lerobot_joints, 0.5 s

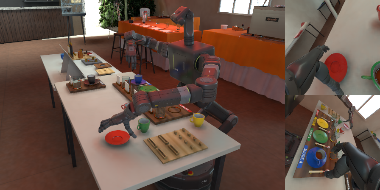R joints 112 97 -82 131 123 -76 -33, 302 -297 153, 0 0 -100, 37 93 0, 74, tips 14 2 124, 24 91 125, 6 92 126, -10 41 66, -21 39 59. L joints 95 47 -90 60 114 -53 -42, 664 311 30, 5 -2 -100, -71 71 -5, 96, tips 15 33 110, 21 -126 110, 4 -127 111, -13 -127 108, -29 -119 90. Torso joints 188. Base. Camera 976 1143 622, -42 -81 -40, -89 46 1
{"right_j1.pos": 111.9, "right_j2.pos": 97.4, "right_j3.pos": -81.9, "right_j4.pos": 131.1, "right_j5.pos": 122.8, "right_j6.pos": -75.6, "right_j7.pos": -32.6, "right_grip.pos": 78, "right_thumb_x.pos": 14.5, "right_thumb_y.pos": 1.9, "right_thumb_z.pos": 124.4, "right_index_x.pos": 24.1, "right_index_y.pos": 91.2, "right_index_z.pos": 125.2, "right_middle_x.pos": 6.3, "right_middle_y.pos": 91.6, "right_middle_z.pos": 125.5, "right_ring_x.pos": -9.6, "right_ring_y.pos": 40.6, "right_ring_z.pos": 66.2, "right_little_x.pos": -21.4, "right_little_y.pos": 39.1, "right_little_z.pos": 59.1, "left_j1.pos": 94.7, "left_j2.pos": 46.9, "left_j3.pos": -90.2, "left_j4.pos": 59.8, "left_j5.pos": 113.5, "left_j6.pos": -52.6, "left_j7.pos": -41.5, "left_grip.pos": 100, "left_thumb_x.pos": 14.7, "left_thumb_y.pos": 33.2, "left_thumb_z.pos": 109.6, "left_index_x.pos": 21.3, "left_index_y.pos": -126.1, "left_index_z.pos": 109.9, "left_middle_x.pos": 3.7, "left_middle_y.pos": -126.8, "left_middle_z.pos": 111.1, "left_ring_x.pos": -12.7, "left_ring_y.pos": -127.3, "left_ring_z.pos": 107.5, "left_little_x.pos": -28.9, "left_little_y.pos": -119.4, "left_little_z.pos": 89.9, "t1.pos": 188.2, "forward.pos": 0.0, "left.pos": 0.0, "turn_left.pos": 0.0}

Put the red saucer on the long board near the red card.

{"right_j1.pos": 112.0, "right_j2.pos": 97.5, "right_j3.pos": -81.9, "right_j4.pos": 131.1, "right_j5.pos": 122.8, "right_j6.pos": -75.6, "right_j7.pos": -32.6, "right_grip.pos": 77, "right_thumb_x.pos": 14.6, "right_thumb_y.pos": 2.5, "right_thumb_z.pos": 124.4, "right_index_x.pos": 24.1, "right_index_y.pos": 91.4, "right_index_z.pos": 125.2, "right_middle_x.pos": 6.3, "right_middle_y.pos": 91.9, "right_middle_z.pos": 125.5, "right_ring_x.pos": -9.6, "right_ring_y.pos": 40.6, "right_ring_z.pos": 65.7, "right_little_x.pos": -21.2, "right_little_y.pos": 39.2, "right_little_z.pos": 58.8, "left_j1.pos": 93.0, "left_j2.pos": 46.8, "left_j3.pos": -89.8, "left_j4.pos": 59.7, "left_j5.pos": 113.4, "left_j6.pos": -51.3, "left_j7.pos": -42.3, "left_grip.pos": 100, "left_thumb_x.pos": 14.7, "left_thumb_y.pos": 27.6, "left_thumb_z.pos": 113.9, "left_index_x.pos": 21.2, "left_index_y.pos": -118.6, "left_index_z.pos": 116.1, "left_middle_x.pos": 3.7, "left_middle_y.pos": -117.4, "left_middle_z.pos": 118.7, "left_ring_x.pos": -12.7, "left_ring_y.pos": -117.4, "left_ring_z.pos": 115.4, "left_little_x.pos": -28.4, "left_little_y.pos": -109.7, "left_little_z.pos": 98.5, "t1.pos": 188.3, "forward.pos": 0.0, "left.pos": 0.0, "turn_left.pos": 0.0}
